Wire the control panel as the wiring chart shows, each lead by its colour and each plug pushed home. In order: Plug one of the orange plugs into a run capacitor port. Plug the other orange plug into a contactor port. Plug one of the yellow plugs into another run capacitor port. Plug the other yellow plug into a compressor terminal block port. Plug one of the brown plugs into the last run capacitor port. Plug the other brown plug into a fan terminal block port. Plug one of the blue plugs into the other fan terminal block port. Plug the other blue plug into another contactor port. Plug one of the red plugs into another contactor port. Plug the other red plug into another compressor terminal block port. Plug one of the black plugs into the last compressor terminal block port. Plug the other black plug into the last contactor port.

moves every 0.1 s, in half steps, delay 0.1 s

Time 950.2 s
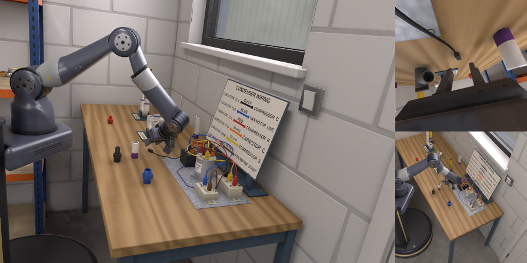C517 R460620569454564561420499440040e435514533

hold
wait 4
R499500498
hold
hold
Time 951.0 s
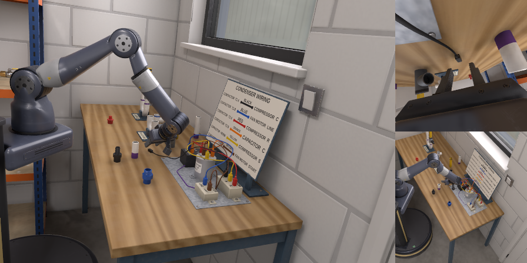C517 R460620569454564561420500440040e435515533

hold
R497506499500500500493
R499514498502498499483
R500524500502496499500
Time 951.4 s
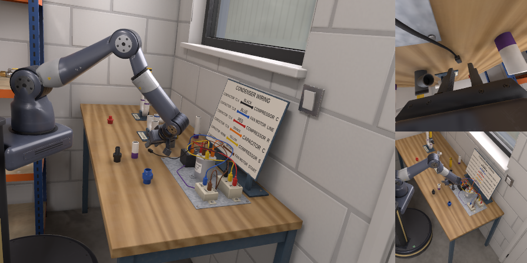C517 R460621569454564561420500440029e436515533

R501530502500496500497
R498524501
R498512501500498500478
R497504499
